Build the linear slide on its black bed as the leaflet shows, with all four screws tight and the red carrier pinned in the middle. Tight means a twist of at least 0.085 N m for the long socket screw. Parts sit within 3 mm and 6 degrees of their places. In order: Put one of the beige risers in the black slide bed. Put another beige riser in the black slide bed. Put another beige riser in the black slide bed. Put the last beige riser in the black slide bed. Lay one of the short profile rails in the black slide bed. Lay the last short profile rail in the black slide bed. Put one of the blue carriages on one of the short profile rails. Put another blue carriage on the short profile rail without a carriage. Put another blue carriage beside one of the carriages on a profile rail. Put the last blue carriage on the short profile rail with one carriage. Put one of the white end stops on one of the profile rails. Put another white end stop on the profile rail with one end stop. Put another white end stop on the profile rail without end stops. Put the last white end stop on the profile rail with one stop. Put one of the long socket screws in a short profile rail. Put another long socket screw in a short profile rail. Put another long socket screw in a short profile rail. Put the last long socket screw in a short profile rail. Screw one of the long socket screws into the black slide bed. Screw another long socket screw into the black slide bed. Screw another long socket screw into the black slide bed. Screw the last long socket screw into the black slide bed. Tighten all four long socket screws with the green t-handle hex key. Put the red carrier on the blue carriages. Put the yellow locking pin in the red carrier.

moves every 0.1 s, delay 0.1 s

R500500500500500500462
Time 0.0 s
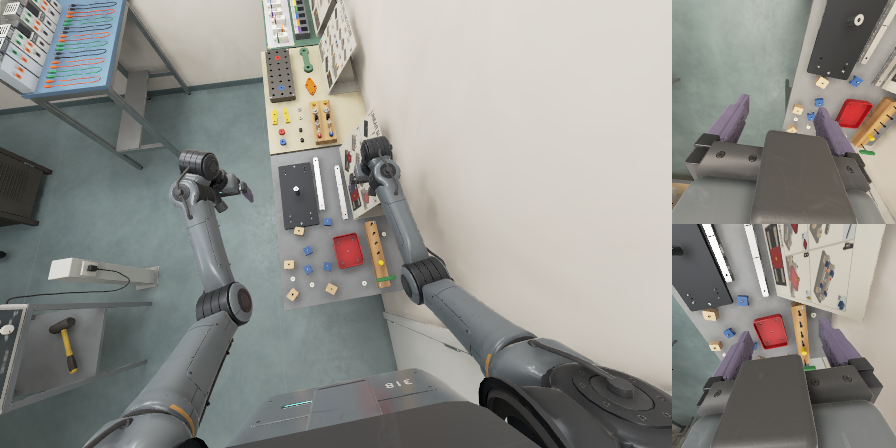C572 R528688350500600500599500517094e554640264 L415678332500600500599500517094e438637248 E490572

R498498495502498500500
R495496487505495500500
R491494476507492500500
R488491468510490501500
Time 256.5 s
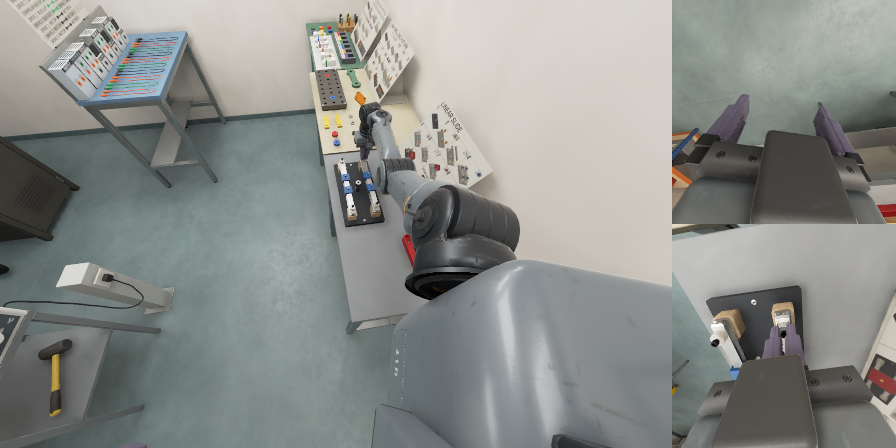C560 R528685445500600500599500511009e538619357 L382679188500600500520500598094e469638179 E423560

R499500500500557500500
R499500501500557500500
R499500501500557500500
R500500501501557500500
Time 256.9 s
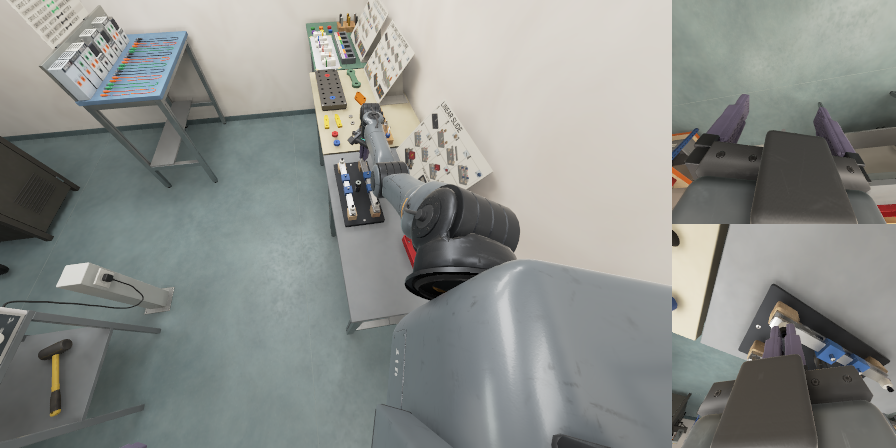C560 R528685445500600500563500423009e533619356 L383679188500600500520500598094e469638179 E423560

R500500501501557500500
R499500501500557500500e491490506
R499500501500557500500
R500500501500557500500
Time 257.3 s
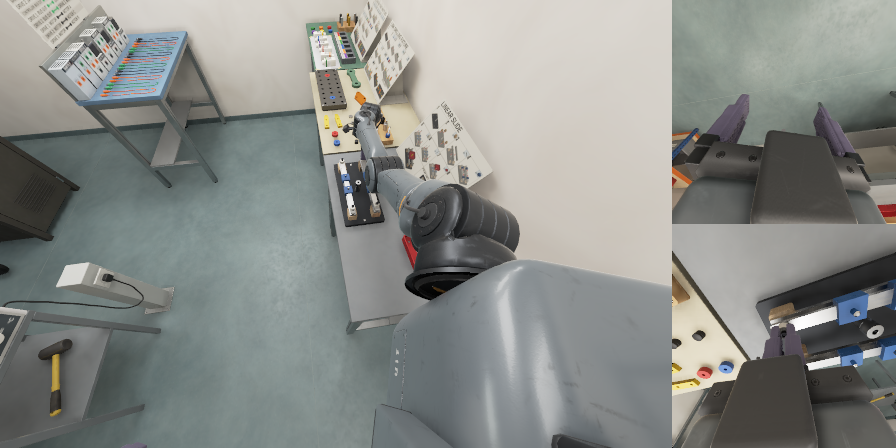C560 R528685445500600500491500400009e530616358 L383679188500600500520500598094e469639179 E423560

R500500501500557500500
R500500501501553500514
R500500501501535500509
R500500501500515500500
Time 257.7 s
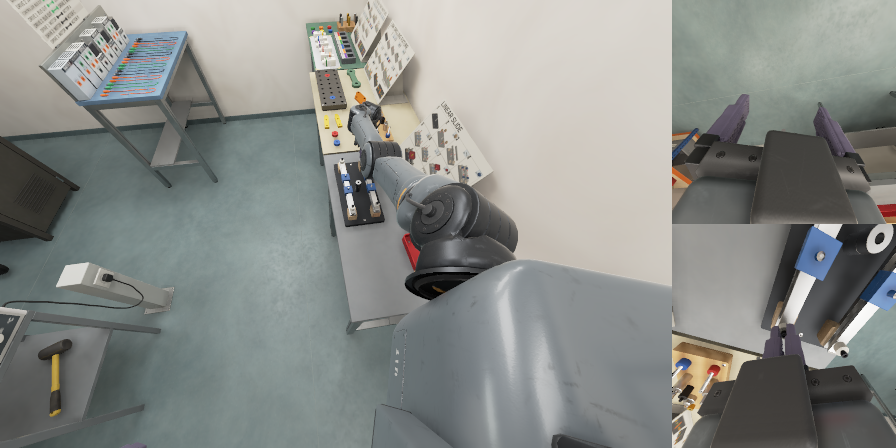C560 R528685445500600500415500447009e526607363 L383679188500600500520500598094e469638179 E423560

R500500501500504500500
R500499500
hold
hold
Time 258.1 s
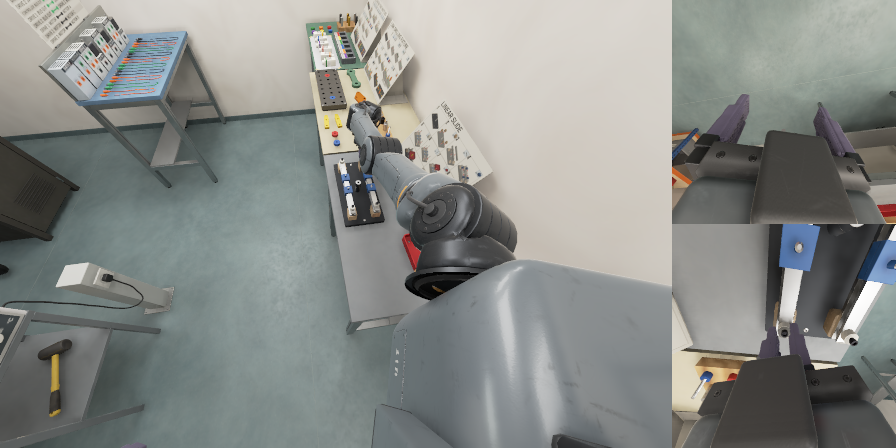C560 R528685445500600500411500453018e526606363 L383679188500600500520500598094e469638179 E423560

hold
hold
R500500500500477500500
R500500501500454500500e504518491
R500501500500447500500
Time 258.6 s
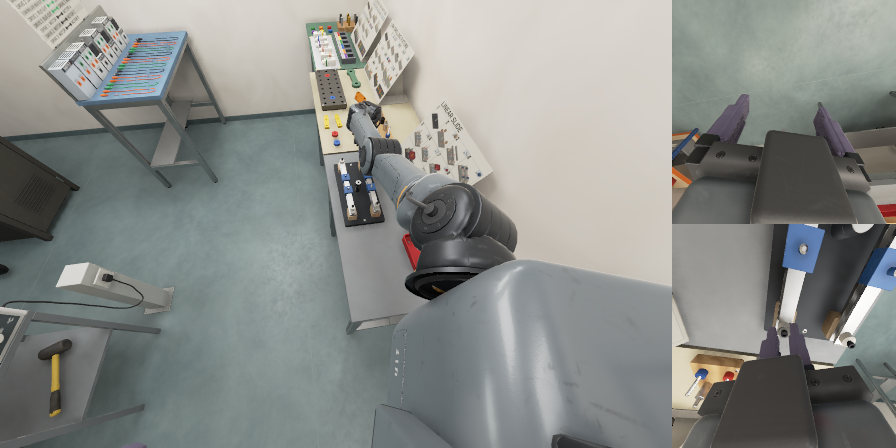C560 R528685445500600500419500441018e526607362 L382679188500600500520500598094e469638179 E423560

R500501499500447500500
R500500500500447500500
R500500500500446500500
R500500500500446500500
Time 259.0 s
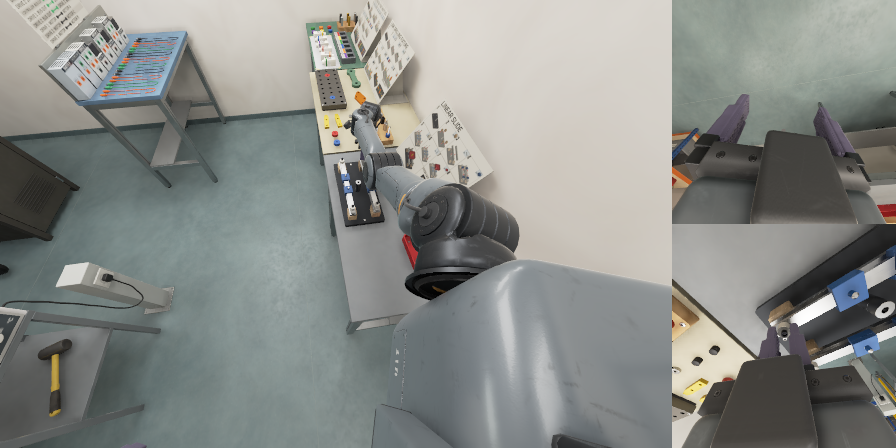C560 R528685445500600500498500400018e530617357 L382679188500600500520500598094e469638179 E423560

R500500500500447500500
R500500500500447501500
R500501500500447501500
R500500500500447500500
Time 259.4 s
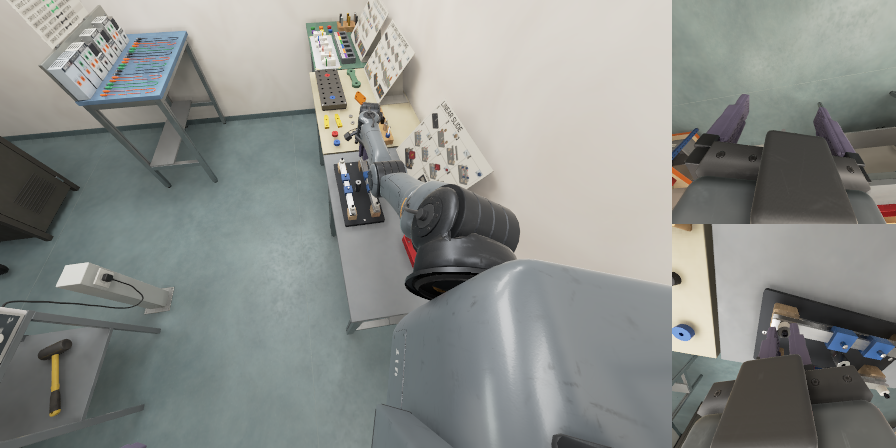C560 R527685445500600500565500424018e533620356 L382679188500600500520500598094e469638179 E423560

R500500500500447500500
R500500501500447500500
R500500501500447500500e510491506
R500500500500447501500
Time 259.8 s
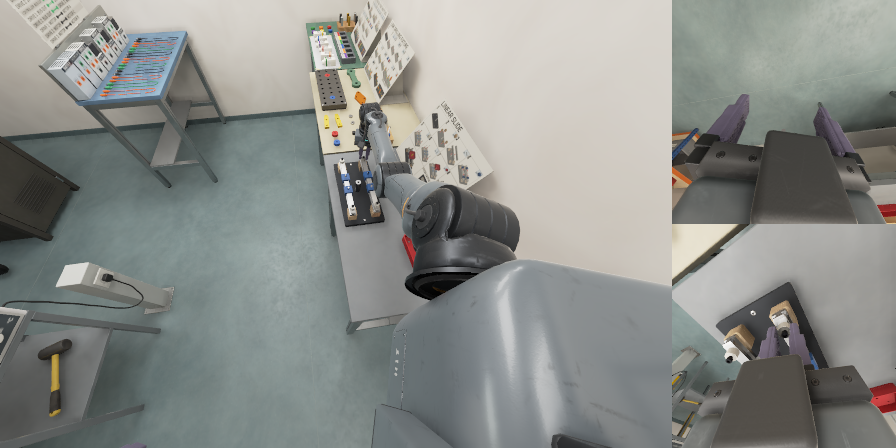C560 R527685445500600500600500497018e537620356 L383679188500600500520500598094e469638179 E423560

R500499500500447501500
R500500500500447500500
R500500500500447500500
R500500500499447500500
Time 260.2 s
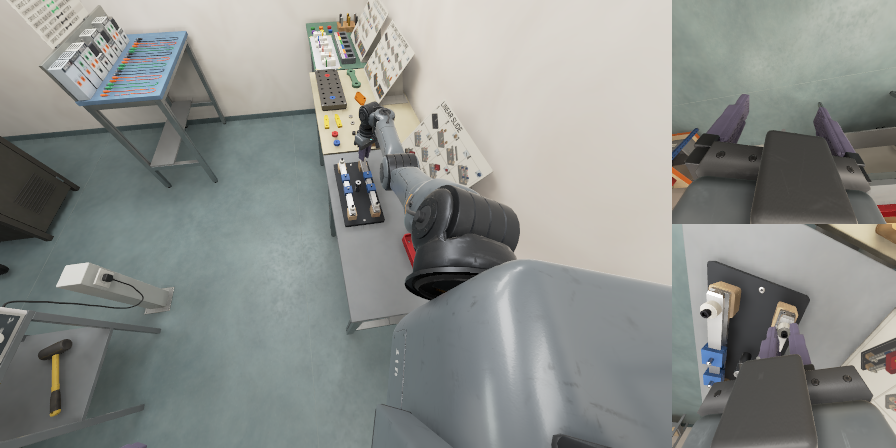C560 R527685445500600501563500578018e542613361 L383679188500600500520500598094e469638179 E423560

R500499500499451500482
R500499500500472500500
R500500500500498500500
R500501499500524500500
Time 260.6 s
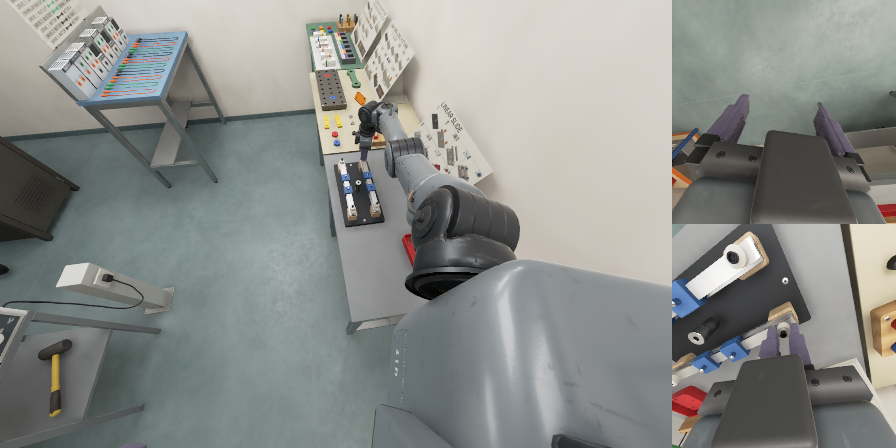C560 R527685445500600500513500599018e543608364 L383679188500600500520500598094e469638179 E423560

R500500500500544500500
R500500500500552500500
R500500500500553500500
R500500500500553500500
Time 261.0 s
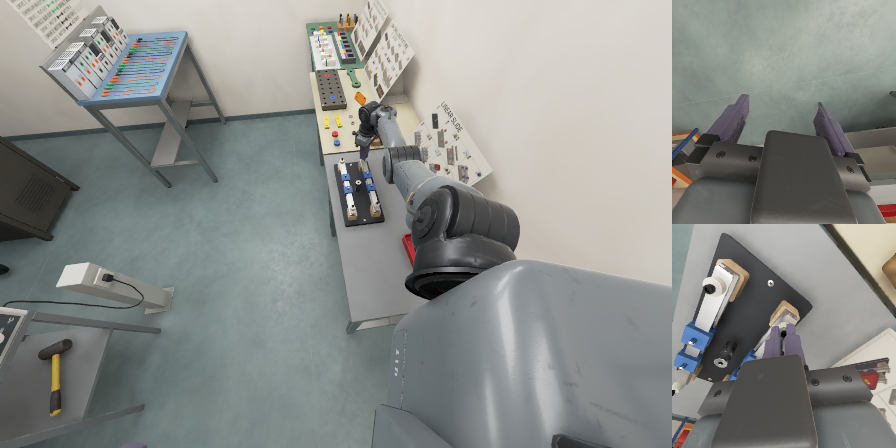C560 R528685445500600500562500578009e541613361 L383679188500600500520500598094e469638179 E423560

R500500500500553500500
R500500500500553500500
R500500500501553500500
R500500500501553500500
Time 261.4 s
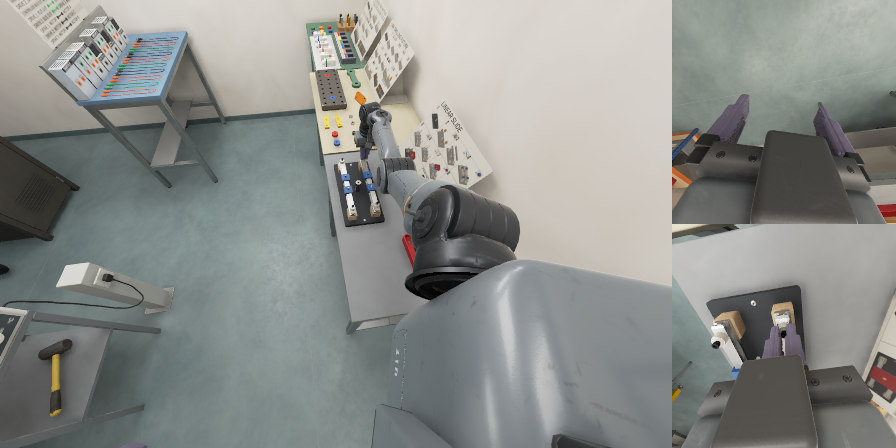C560 R528685445500600500600500499009e537620356 L382679188500600500520500598094e469638179 E423560

R499500500500553501500
R499500500500553501500
R500500500500553500500
R500500500500553500500
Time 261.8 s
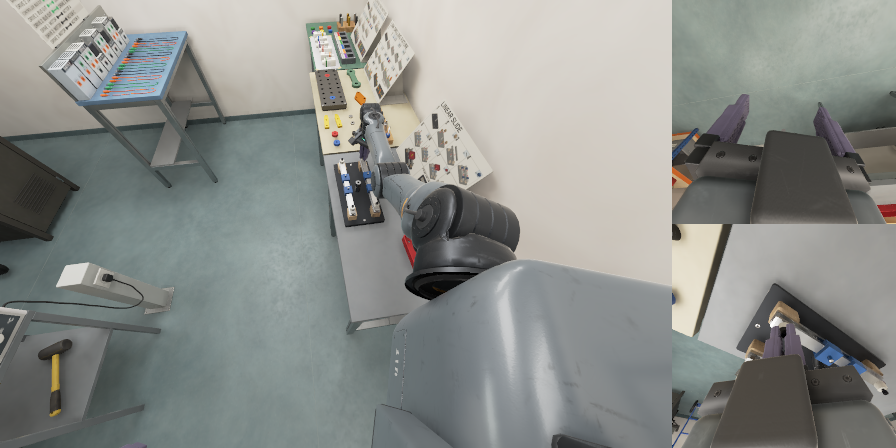C560 R528685445500600500568500427009e533620355 L383679188500600500520500598094e469638179 E423560

R500500501500553500500
R500500501500553500500
R499500501500552500500
R499500501501552499500e491488507
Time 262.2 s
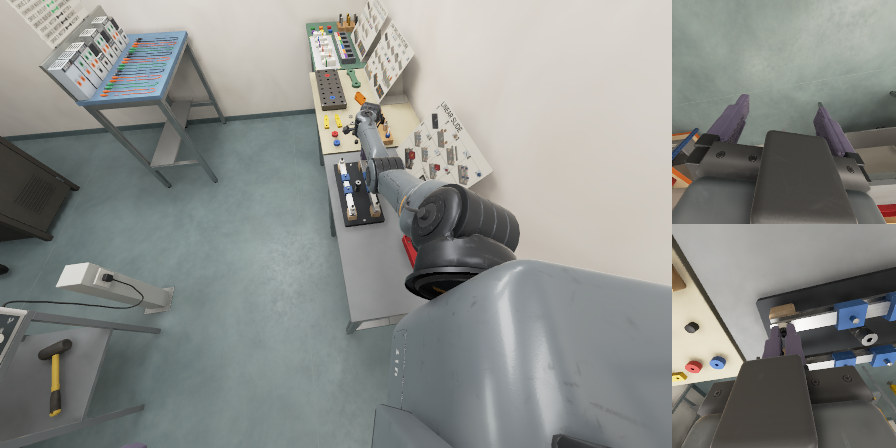C560 R528685445500600500493500400009e529615359 L383679188500600500520500598094e469638179 E423560

R499500501501553499500
R500499501500553500500
R500499500500549500514
R500499500500532500509
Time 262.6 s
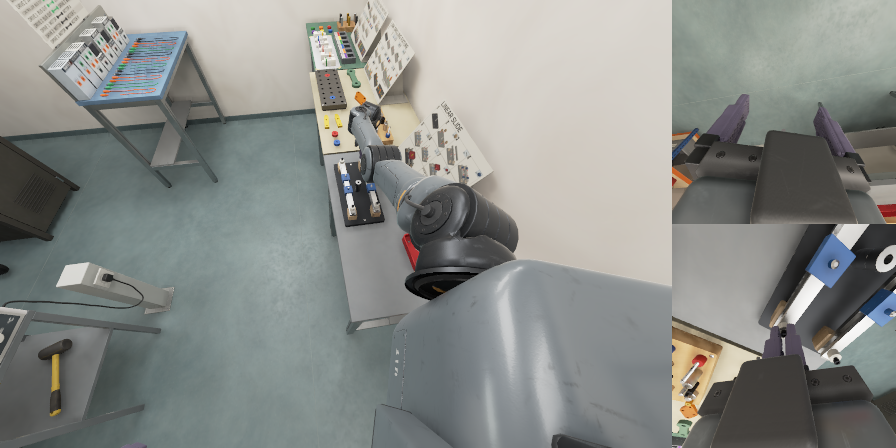C560 R527685445500600500430500429010e527609362 L382679188500600500520500598094e469638179 E423560

R500499500500514500500
hold
hold
hold
